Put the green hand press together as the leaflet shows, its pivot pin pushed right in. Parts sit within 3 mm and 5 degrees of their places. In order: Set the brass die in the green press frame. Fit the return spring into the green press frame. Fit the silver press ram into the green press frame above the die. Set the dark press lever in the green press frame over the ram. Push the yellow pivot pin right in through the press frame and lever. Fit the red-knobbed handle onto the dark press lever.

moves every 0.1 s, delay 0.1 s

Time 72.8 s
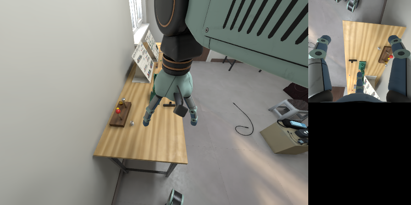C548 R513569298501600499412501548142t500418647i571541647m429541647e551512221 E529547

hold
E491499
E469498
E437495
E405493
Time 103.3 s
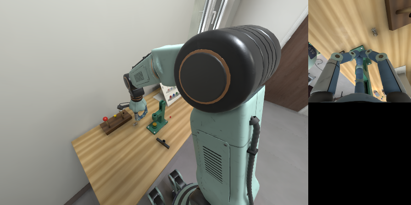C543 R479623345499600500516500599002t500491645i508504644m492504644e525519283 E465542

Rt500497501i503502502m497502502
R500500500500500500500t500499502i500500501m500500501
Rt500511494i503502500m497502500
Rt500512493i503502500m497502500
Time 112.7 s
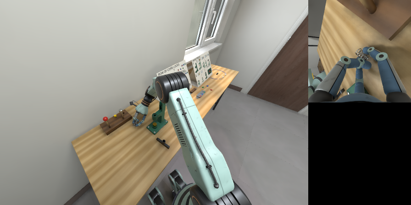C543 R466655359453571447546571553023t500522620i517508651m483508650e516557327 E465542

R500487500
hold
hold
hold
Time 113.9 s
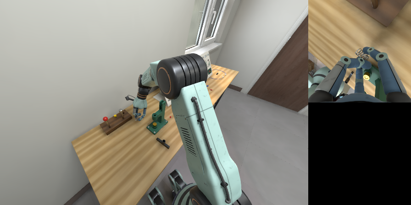C543 R472637357478593471565536567023t500522620i517508651m483508650e518536309 E465542

R508481496512501486500
R508481496513501486500
R509482496514502486500
R509483496514502486500
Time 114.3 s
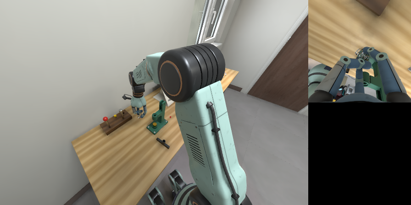C543 R477629356498600491571508570023t500522620i517508651m483508650e519528297 E465542

R510485496513501486500
R512486496513501486500
R514487496513502486500
R516490495513502486500
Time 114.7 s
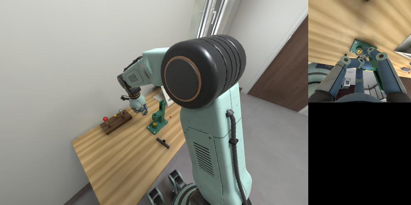C543 R482623355518598512571479567023t500522620i517508651m483508650e520523288 E465542

R519493494514501486500
R520496494514501486500
R520498494513501487500
R520500494513501487500
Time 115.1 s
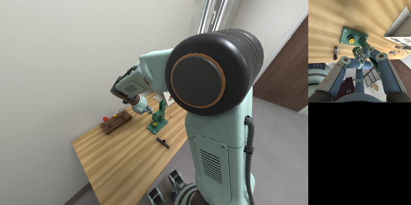C543 R491619353537587531565451558023t500522620i517508651m483508650e522520283 E465542

R518502495512501488500
R513503496510501491500
R507502498506501495500
hold
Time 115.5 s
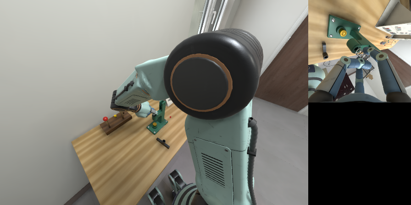C543 R499620352550574545557433547023t500522620i517508651m483508650e521520281 E465542

R501501500501500499500
hold
R500500500500500499500
hold
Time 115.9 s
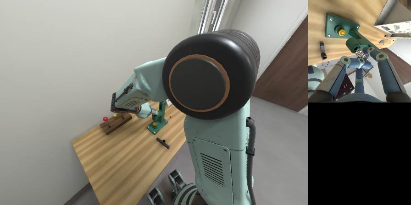C543 R499620352551573545556432546023t500522620i517508651m483508650e520520281 E465542

hold
R501502500
R502504500500500499500
R501505501
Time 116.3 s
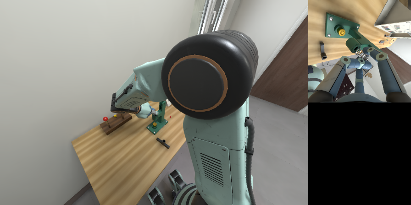C543 R499620352552573545556431546023t500522620i517508651m483508650e520520282 E465542

R500505501
R501503500
R501501500
hold
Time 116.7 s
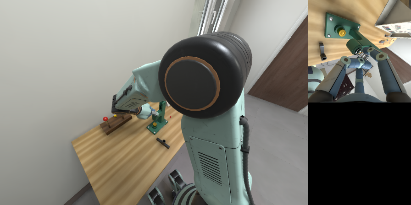C543 R500622352552572545555431546023t500522620i517508651m483508650e519521282 E465542

R498501500
hold
R500500499
R501500498
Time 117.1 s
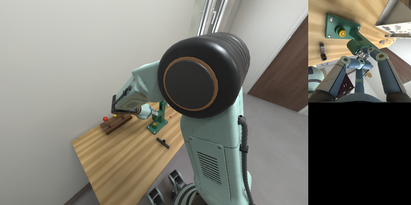C543 R499622352552572545555431546023t500522620i517508651m483508650e519521283 E465542

R502501499
R501501501
hold
R500501501
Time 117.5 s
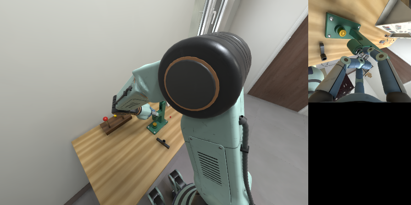C543 R500623352552572545555431546023t500522620i517508651m483508650e519521282 E465542

R499502500
hold
hold
hold
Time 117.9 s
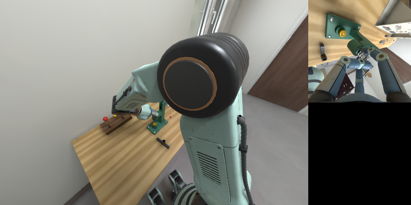C543 R499623352552572545555431546023t500522620i517509651m483508650e519521283 E465542

hold
Rt500500499i507504501m493504501
Ri506503499m494503499
Rm495503499
Ri505503499m495503499
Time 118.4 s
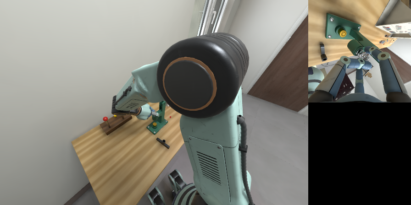C543 R499623352552572545555431546030t500522619i521511651m479511650e519521283 E465542

Ri505504499m495504499
Ri505504499m495504499
Ri504503499m497503499
Rt500500499i502501498m499501498
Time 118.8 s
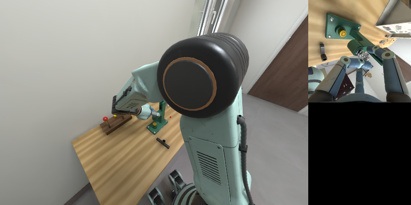C543 R499623352552572545555431546038t500522619i526515649m474515649e519521283 E465542

Rt500499500i500500498
hold
Rt500500501
hold
R500499500t500501499
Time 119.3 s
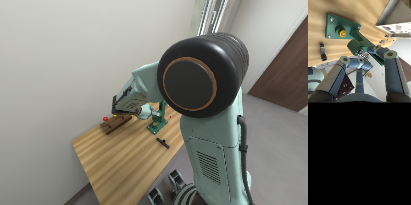C543 R499623352552572545555431546038t500521619i526515647m474515647e519521283 E465542

R497495497
R493491494t500500499
R491488492
R491488492t500499501
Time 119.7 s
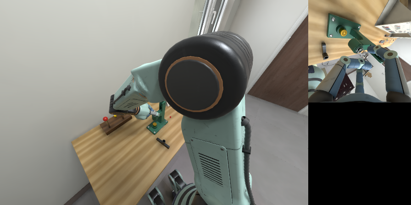C543 R497620350552572545555431546039t500522618i526515647m474515647e519521282 E465542

R493490494
R495493496
R497496498
Rt500501499
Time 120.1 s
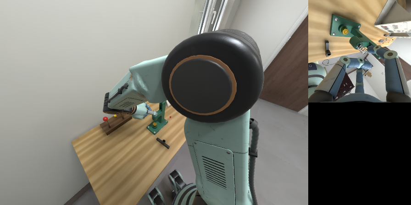C543 R495616348552572545555431546038t500521619i526515647m474515647e520520280 E465542

hold
hold
R493500503497499502500t500468523i499500499
R485499506494498504500t500449528i500500499
R474498510490496506500
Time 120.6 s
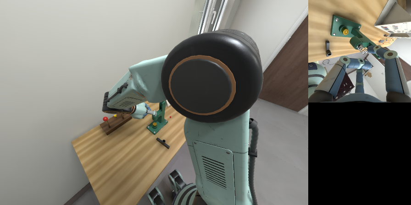C543 R493616348551574544556432548035t500517624i526515647m474515647e520520280 E465542

R465498513487494508500t500474508
R460499515486493510500t500491502
R459501516486493511500
R461503517487492511500
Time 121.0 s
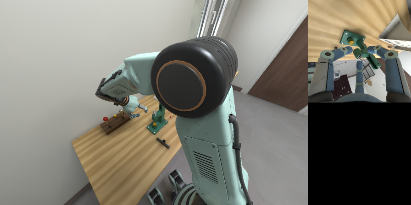C543 R478616353539586533558449563044t500471647i526515646m474515647e515523285 E465542

R463505518487491512500
R464506519487492512500
R463508520488492512500
R463511520488492512500
